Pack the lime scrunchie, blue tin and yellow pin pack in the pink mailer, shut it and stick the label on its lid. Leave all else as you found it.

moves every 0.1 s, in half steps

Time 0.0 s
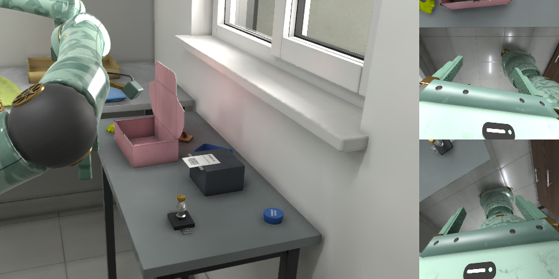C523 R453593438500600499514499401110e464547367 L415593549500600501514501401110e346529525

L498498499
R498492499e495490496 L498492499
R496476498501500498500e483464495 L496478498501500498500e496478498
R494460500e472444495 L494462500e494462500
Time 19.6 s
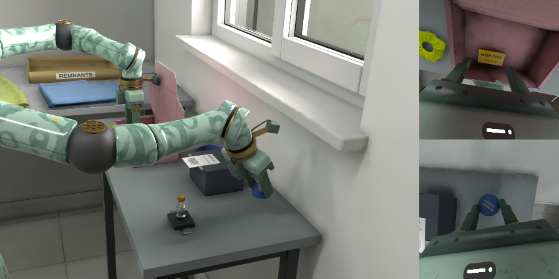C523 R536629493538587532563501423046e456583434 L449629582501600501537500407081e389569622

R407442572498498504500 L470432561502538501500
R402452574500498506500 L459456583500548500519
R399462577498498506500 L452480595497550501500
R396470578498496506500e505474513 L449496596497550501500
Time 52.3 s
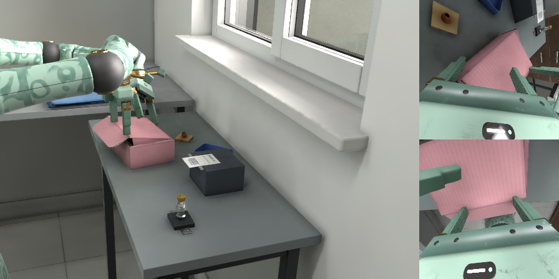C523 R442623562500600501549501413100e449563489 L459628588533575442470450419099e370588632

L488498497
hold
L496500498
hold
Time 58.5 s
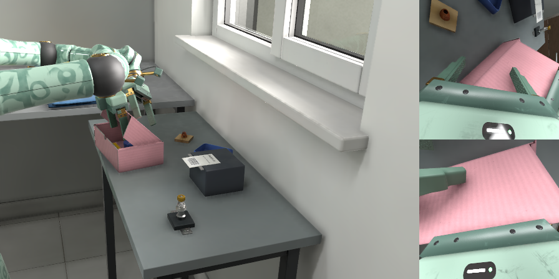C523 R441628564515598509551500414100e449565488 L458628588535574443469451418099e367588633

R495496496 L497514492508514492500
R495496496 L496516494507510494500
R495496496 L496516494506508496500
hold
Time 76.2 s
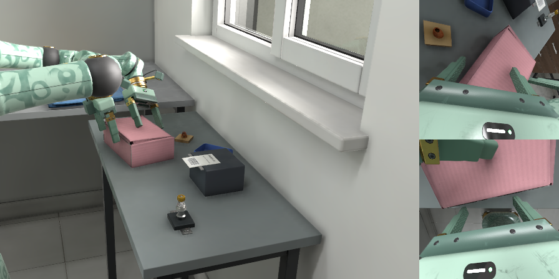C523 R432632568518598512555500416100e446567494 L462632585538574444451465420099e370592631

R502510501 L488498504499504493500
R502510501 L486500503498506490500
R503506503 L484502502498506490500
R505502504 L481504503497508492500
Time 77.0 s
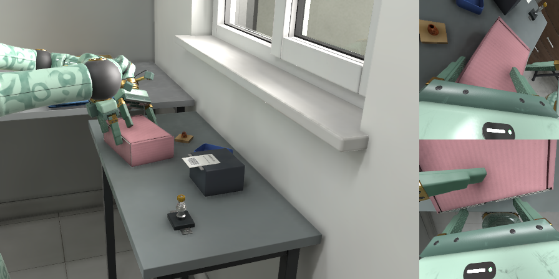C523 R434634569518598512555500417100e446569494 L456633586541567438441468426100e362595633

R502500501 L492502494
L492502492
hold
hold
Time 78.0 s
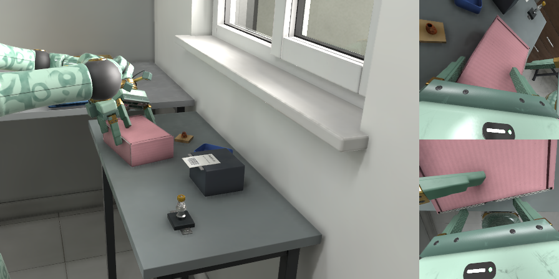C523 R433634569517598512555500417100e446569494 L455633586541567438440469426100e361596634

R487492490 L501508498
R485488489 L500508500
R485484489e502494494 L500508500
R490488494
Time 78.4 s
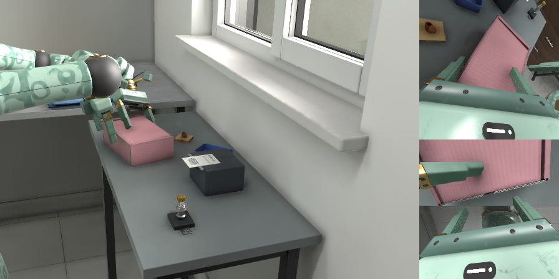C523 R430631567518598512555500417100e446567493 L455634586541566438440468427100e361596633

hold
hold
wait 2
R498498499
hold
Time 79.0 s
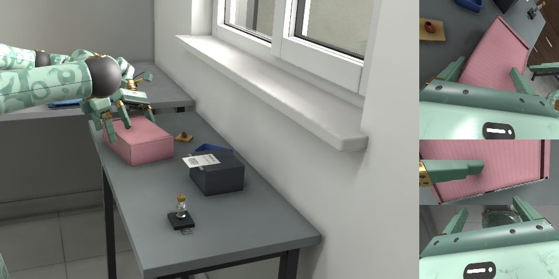C523 R430631567518598512555500416100e447567493 L455634586541566437440468427100e361596633

hold
hold
R498488499 L502496501
R499476493501498498500 L506480502
R514464476500486489500 L509448504
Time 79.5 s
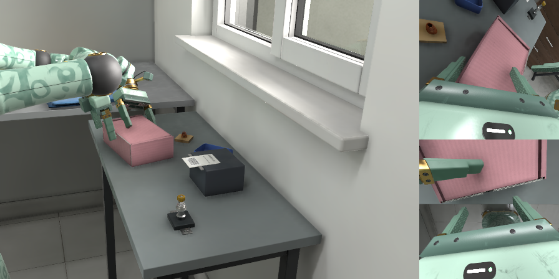C523 R430630566518598512555500417100e447565493 L455633586541567438440468427099e362595633

R535460456500472478460 L510424506503500499460
R558470439499460467460 L508422506502500501460e512458507
R575484429496450457460 L507434503500500500460
R583494426491448455466 L504454502500500500460
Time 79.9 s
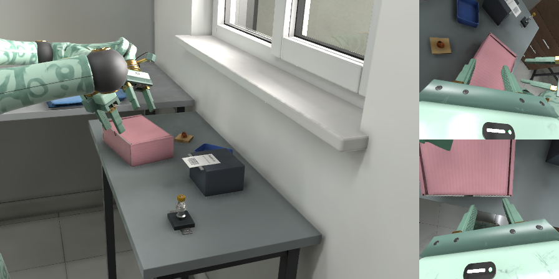C523 R441623554536591519575484436055e453561479 L458617588541567438440469426058e364588635

R585494425487450453500 L500472500500500500460
R583496426484454450500 L498488499500500500472
R583498426482456449500
R584500427478458450500
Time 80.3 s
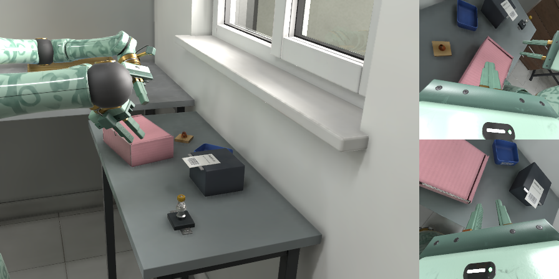C523 R460622538559576528580449469030e458563459 L458613588541567438440469426000e364586635

R584502429474462448500
R584506429470464447500
R580508431471468449500
R567506443475474457500
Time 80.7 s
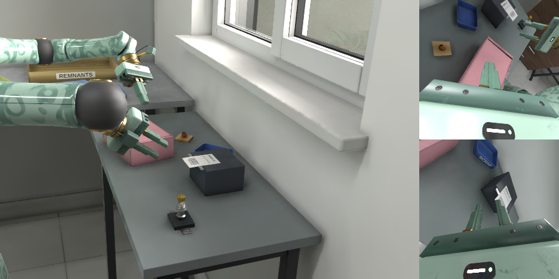C523 R478623523576556533558419503030e458567440 L458613588541567438440469426000e364586635

R550504458479482467500
R532502474487490479500e496498479
R517502485493496486500e499494491
R508500492e500500496
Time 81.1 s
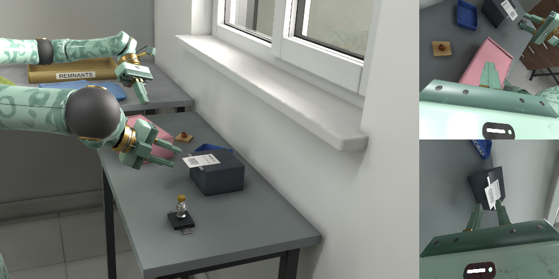C523 R486624516582545535542411517030e457567434 L458613588541567438440469426000e365586635

hold
hold
hold
R503498503
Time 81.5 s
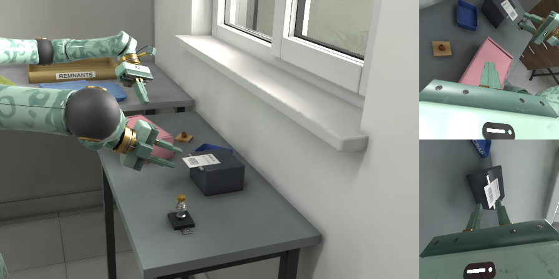C523 R486624516583545534541411517030e457567434 L458613588541567438440469426000e365586635

R510500506
R523504512
R531506515
R529506514502500501500
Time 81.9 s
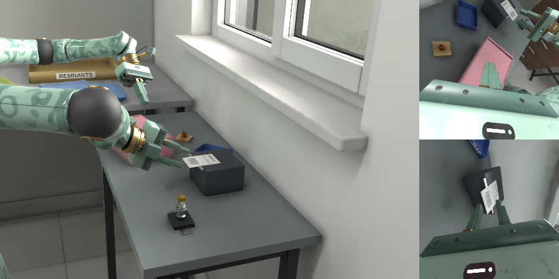C523 R492625519583545534541411517030e457568435 L458613588541567438440469426000e365586635

R522506509
R515504506
R509502504500498500470
hold
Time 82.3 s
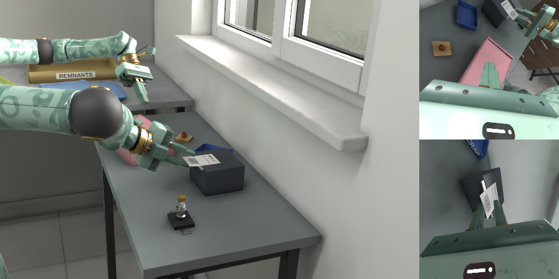C523 R495626520582545535541411517006e458568437 L458613588541567438440469426000e365586635

hold
R500498500
hold
hold
hold
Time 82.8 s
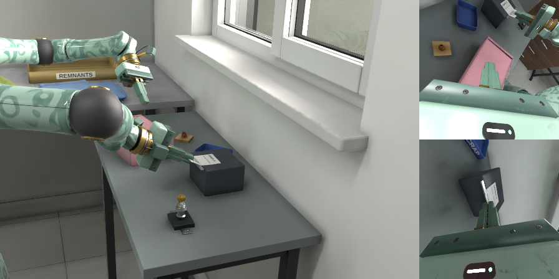C523 R495626520582545535541411517000e458568437 L458613588541567438440469426000e365586635

R496490498 L496494498504500502500
R494478500e499482497 L490488502508504501500
R485460505e498472504 L478484511518510503500
R475444518501498498500e499468508 L467484517530514506500
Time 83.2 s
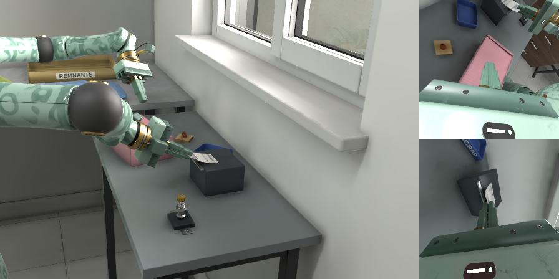C523 R494623520582545535541411517000e457565436 L457612588539570441438472426000e365583635

R457452547501496498500e504476538 L459494526542520509500
R440468577501492498500e508488570 L457504532550528510500
R433480594501490498500e506498591 L465520533551530512500
R430482596503490497500e500502595 L479532526548528515500
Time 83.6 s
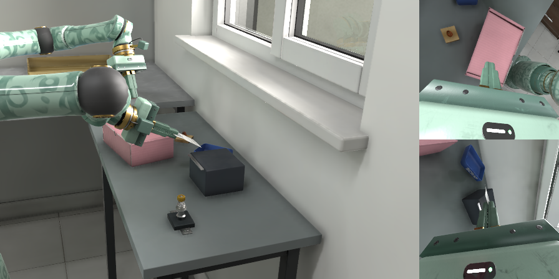C523 R482614535581543540539410519000e458561449 L448612595524590464426493433000e366576636

R426480595503490497500e495504595 L493534517538524513500
R425478592502490496500e488500597 L501528509527518509500
R423482592501490498500e480500596 L503522503515510506500
R420486588501492498500e474504595 L504512500507504503500
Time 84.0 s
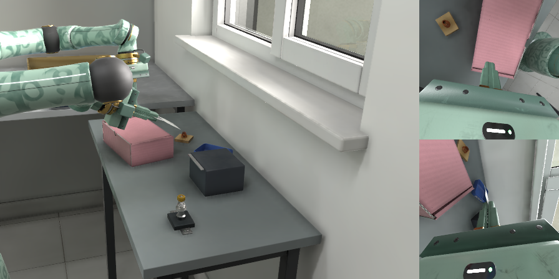C523 R467610556579541546536409520000e456562470 L447618597513597481418500443000e373575633

R418498583501492498500e467512595 L501506498504502502500
R422508578500492500500e463516589
R440510562500494500500 L500498500
R456510543500494500500
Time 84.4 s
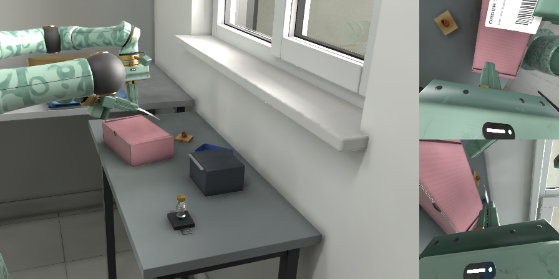C523 R452611571577541549535409522000e449565489 L448619597512598483417500444000e374575632

R472508525
R483504515
R491500507
hold
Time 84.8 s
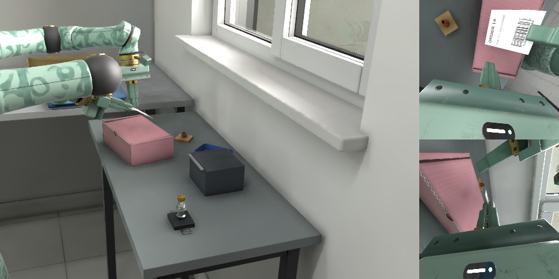C523 R447612576576541551535409522000e446566493 L448619597512598483417500444000e374575632

hold
hold
hold
R499504497
R497512497
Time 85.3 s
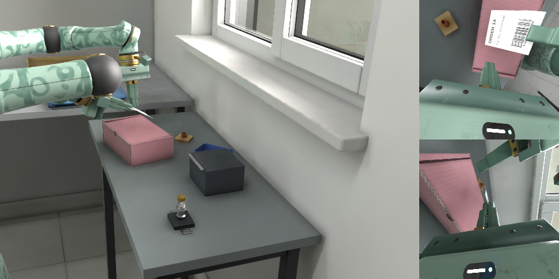C523 R446613576576541551535409522000e446567493 L448619597512598483417500444000e374575632

R495526496
R493536495
R492540494
R492540494e495520507 L501500498
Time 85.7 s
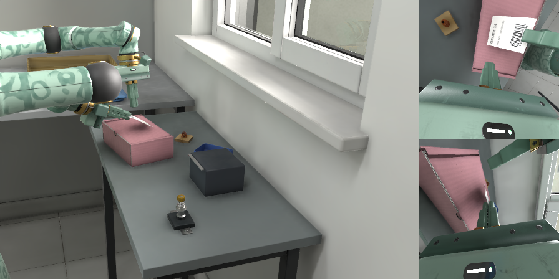C523 R445619575576541551535409522000e446571494 L448619597512598483417500444000e374575632

R493532495 L502500494
R494522498 L505502487
R496514498 L514504476
R497508497 L523508466
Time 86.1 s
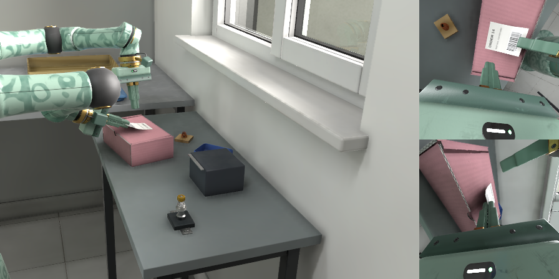C523 R444625575576541551535409522000e445574495 L449620595512598483417500444000e376575631

R499504497 L530514454
L532520448
L527526455
L519530469
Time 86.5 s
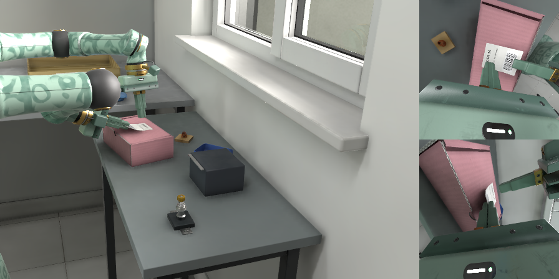C523 R444626574576541551535409522000e445575495 L456625585511598483417500444000e384577625

L511526485
L502522494
L499516497
L498508499
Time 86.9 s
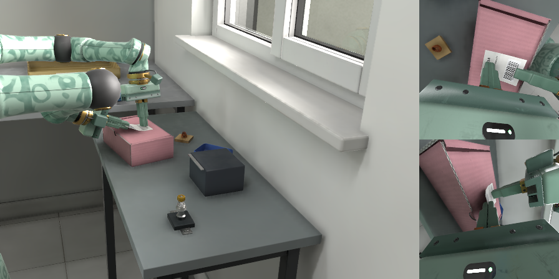C523 R444626575576541551535409522000e445575495 L457630583512598483417500444000e385580624

L500506500
hold
hold
R498498499499500502514
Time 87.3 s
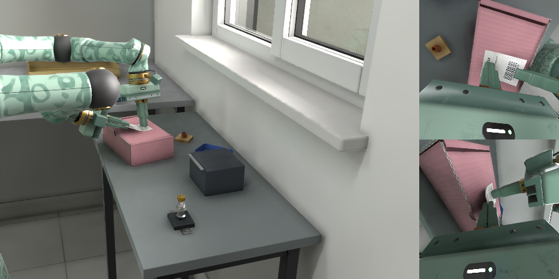C523 R444626575576541551535409522000e445575495 L457630583512598483417500444000e385580624

R498496499
R496494498
R498492499
R496494498
